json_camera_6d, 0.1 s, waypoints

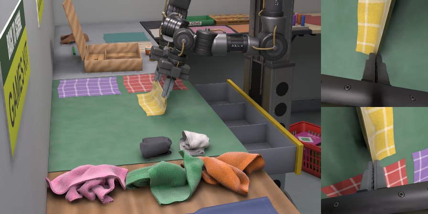R -12 -113 1971, -29 92 28, -94 -22 -26, 2. L 19 -46 1786, -29 92 27, 94 22 25, 2. Base. Camera 1437, -1 -94 -34
{"right": {"position": [-0.012, -0.113, 1.971], "rotation": [0.174, 0.337, -0.925, -0.942, -0.216, -0.256], "gripper": 0.002}, "left": {"position": [0.019, -0.046, 1.786], "rotation": [-0.173, -0.332, 0.927, 0.941, 0.221, 0.255], "gripper": 0.002}, "base": [0.000, 0.000, 0.000]}

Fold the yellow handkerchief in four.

{"right": {"position": [0.017, -0.095, 1.983], "rotation": [0.175, 0.334, -0.926, -0.942, -0.218, -0.256], "gripper": 0.000}, "left": {"position": [0.047, -0.027, 1.798], "rotation": [-0.172, -0.332, 0.927, 0.939, 0.228, 0.256], "gripper": 0.000}, "base": [0.000, 0.000, 0.001]}
